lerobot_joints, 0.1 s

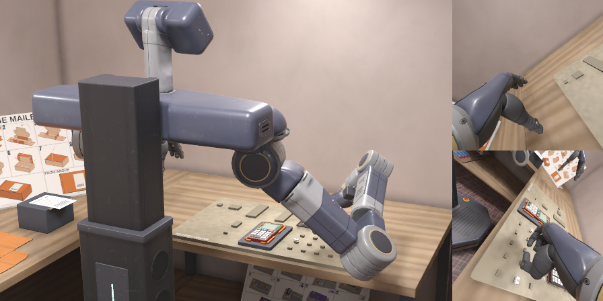R joints 75 52 -73 97 89 -95 -70, 394 -262 46, 2 1 -100, 6 100 1, 5, tips 18 33 106, 18 61 108, 7 44 74, -10 40 66, -22 39 60. L joints 7 25 8 128 9 -101 -9, 467 250 161, 26 0 -97, -97 0 -26, 96, tips 15 12 123, 21 -106 124, 4 -106 125, -13 -107 122, -28 -104 102. Torso joints 519. Base. Camera -1191 -782 760, 86 44 -28, 45 -89 -2
{"right_j1.pos": 75.4, "right_j2.pos": 52.3, "right_j3.pos": -73.1, "right_j4.pos": 96.9, "right_j5.pos": 88.9, "right_j6.pos": -95.2, "right_j7.pos": -70.1, "right_grip.pos": 5, "right_thumb_x.pos": 17.6, "right_thumb_y.pos": 32.7, "right_thumb_z.pos": 106.4, "right_index_x.pos": 18.4, "right_index_y.pos": 61.3, "right_index_z.pos": 107.9, "right_middle_x.pos": 6.7, "right_middle_y.pos": 43.7, "right_middle_z.pos": 73.8, "right_ring_x.pos": -10.2, "right_ring_y.pos": 40.3, "right_ring_z.pos": 66.2, "right_little_x.pos": -21.6, "right_little_y.pos": 39.2, "right_little_z.pos": 59.8, "left_j1.pos": 7.2, "left_j2.pos": 24.8, "left_j3.pos": 7.6, "left_j4.pos": 127.6, "left_j5.pos": 9.1, "left_j6.pos": -101.4, "left_j7.pos": -9.4, "left_grip.pos": 100, "left_thumb_x.pos": 15.0, "left_thumb_y.pos": 12.0, "left_thumb_z.pos": 123.1, "left_index_x.pos": 21.1, "left_index_y.pos": -105.7, "left_index_z.pos": 124.2, "left_middle_x.pos": 4.0, "left_middle_y.pos": -106.2, "left_middle_z.pos": 125.3, "left_ring_x.pos": -12.6, "left_ring_y.pos": -106.9, "left_ring_z.pos": 121.5, "left_little_x.pos": -28.2, "left_little_y.pos": -104.4, "left_little_z.pos": 102.2, "t1.pos": 519.1, "forward.pos": 0.0, "left.pos": 0.0, "turn_left.pos": 0.0}

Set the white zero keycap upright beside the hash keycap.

{"right_j1.pos": 75.9, "right_j2.pos": 54.6, "right_j3.pos": -70.8, "right_j4.pos": 88.9, "right_j5.pos": 91.9, "right_j6.pos": -97.7, "right_j7.pos": -76.7, "right_grip.pos": 5, "right_thumb_x.pos": 17.6, "right_thumb_y.pos": 32.0, "right_thumb_z.pos": 106.4, "right_index_x.pos": 18.4, "right_index_y.pos": 61.3, "right_index_z.pos": 107.9, "right_middle_x.pos": 6.7, "right_middle_y.pos": 43.7, "right_middle_z.pos": 73.9, "right_ring_x.pos": -10.3, "right_ring_y.pos": 40.3, "right_ring_z.pos": 65.8, "right_little_x.pos": -21.1, "right_little_y.pos": 39.2, "right_little_z.pos": 59.4, "left_j1.pos": 7.2, "left_j2.pos": 24.7, "left_j3.pos": 7.6, "left_j4.pos": 127.6, "left_j5.pos": 9.1, "left_j6.pos": -101.4, "left_j7.pos": -9.4, "left_grip.pos": 100, "left_thumb_x.pos": 15.0, "left_thumb_y.pos": 12.0, "left_thumb_z.pos": 123.1, "left_index_x.pos": 21.1, "left_index_y.pos": -105.7, "left_index_z.pos": 124.2, "left_middle_x.pos": 4.0, "left_middle_y.pos": -106.2, "left_middle_z.pos": 125.3, "left_ring_x.pos": -12.6, "left_ring_y.pos": -106.9, "left_ring_z.pos": 121.5, "left_little_x.pos": -28.2, "left_little_y.pos": -104.4, "left_little_z.pos": 102.2, "t1.pos": 519.3, "forward.pos": -0.1, "left.pos": 0.2, "turn_left.pos": 0.0}
